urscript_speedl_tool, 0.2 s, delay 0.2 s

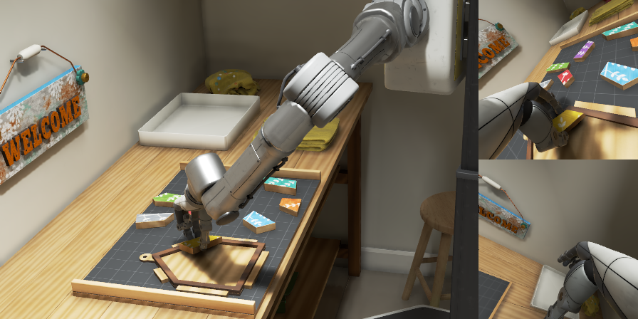R -76 390 2018, 0 100 0, -88 0 47, 104, tips 9 -10 133, 25 112 135, 7 113 135, -11 113 131. L -144 846 1516, 0 100 0, 49 0 -87, 31, tips 15 -26 134, 25 -73 135, 7 -73 135, -11 -46 60. Camera 890, -2 40 92, 100 6 0

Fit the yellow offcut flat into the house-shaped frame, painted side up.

speedl(in_tool([0.000, 0.000, 0.000, 0.00, 0.00, 0.00]), a=5) # right
rq_move(0) # right
set_thumb([0.000, 0.000, 0.000]) # right
set_index([0.000, 0.000, 0.000]) # right
set_middle([0.000, 0.000, 0.000]) # right
set_ring([0.000, 0.000, 0.000]) # right
speedl(in_tool([0.000, -0.001, 0.002, 0.00, 0.00, 0.00]), a=5) # left
rq_move(177) # left
set_thumb([0.005, 0.041, 0.005]) # left
set_index([0.000, -0.020, 0.005]) # left
set_middle([0.000, -0.025, 0.005]) # left
set_ring([0.000, 0.000, 0.000]) # left
